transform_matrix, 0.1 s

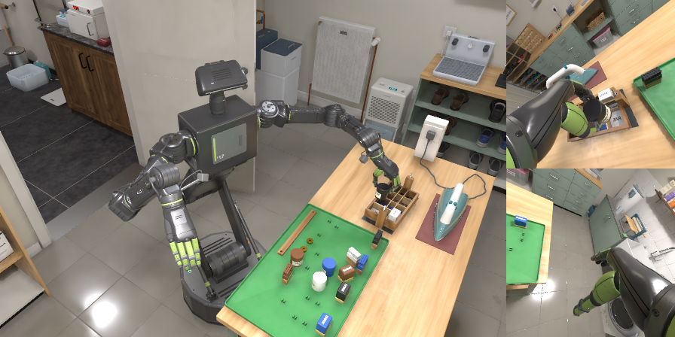R 521 -397 350, 0 0 -100, 99 -16 0, 96, tips 15 -12 123, 21 106 124, 4 106 125, -13 107 122, -28 104 102. L 544 447 164, 0 0 -100, -90 -44 0, 41, tips 15 -19 124, 24 -76 126, 7 -75 125, -10 -42 56, -22 -41 51. Base. Camera 1223 -668 1256, -63 44 -64, 57 82 0
right matrix: 0.164 0.986 0.001 0.521 0.986 -0.164 -0.001 -0.397 -0.001 0.001 -1.000 0.350; gripper: 0.096; thumb: 0.015 -0.012 0.123; index: 0.021 0.106 0.124; middle: 0.004 0.106 0.125; ring: -0.013 0.107 0.122; little: -0.028 0.104 0.102
left matrix: 0.436 -0.900 0.002 0.544 -0.900 -0.436 -0.001 0.447 0.002 -0.001 -1.000 0.164; gripper: 0.041; thumb: 0.015 -0.019 0.124; index: 0.024 -0.076 0.126; middle: 0.007 -0.075 0.125; ring: -0.010 -0.042 0.056; little: -0.022 -0.041 0.051
base: 0.000 0.000 0.000

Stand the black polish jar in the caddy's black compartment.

left matrix: 0.452 -0.892 0.001 0.529 -0.892 -0.452 -0.001 0.497 0.002 0.000 -1.000 0.160; gripper: 0.027; thumb: 0.016 -0.035 0.121; index: 0.023 -0.066 0.123; middle: 0.006 -0.067 0.123; ring: -0.011 -0.043 0.056; little: -0.021 -0.041 0.052
